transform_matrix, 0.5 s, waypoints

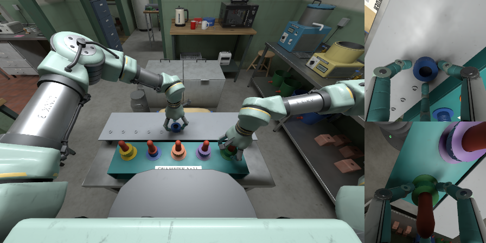R 351 -213 128, 0 0 -100, 100 5 0, 52, tips 0 -33 147, 29 16 147, -30 18 147. L 508 36 101, -1 0 -100, -35 -94 0, 62, tips 0 38 147, 34 -20 147, -34 -20 147. Base. Head 0 50. Camera 104 -1 620, 64 0 -77, 0 -100 0
right matrix: -0.052 0.999 -0.001 0.351 0.999 0.052 0.005 -0.213 0.005 0.000 -1.000 0.128; gripper: 0.052; thumb: 0.000 -0.033 0.147; index: 0.029 0.016 0.147; middle: -0.030 0.018 0.147
left matrix: 0.936 -0.353 -0.005 0.508 -0.353 -0.936 0.001 0.036 -0.005 0.001 -1.000 0.101; gripper: 0.062; thumb: 0.000 0.038 0.147; index: 0.034 -0.020 0.147; middle: -0.034 -0.020 0.147
base: 0.000 0.000 0.000
head: 0.002 0.873

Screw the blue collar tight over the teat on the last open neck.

right matrix: 0.822 0.569 0.001 0.351 0.569 -0.822 0.004 -0.213 0.003 -0.003 -1.000 0.127; gripper: 0.034; thumb: 0.000 -0.015 0.140; index: 0.005 0.003 0.135; middle: -0.007 0.004 0.137
left matrix: 0.946 -0.323 -0.005 0.508 -0.323 -0.946 0.002 0.036 -0.006 -0.001 -1.000 0.087; gripper: 0.035; thumb: 0.000 0.023 0.143; index: 0.015 -0.009 0.141; middle: -0.014 -0.009 0.141
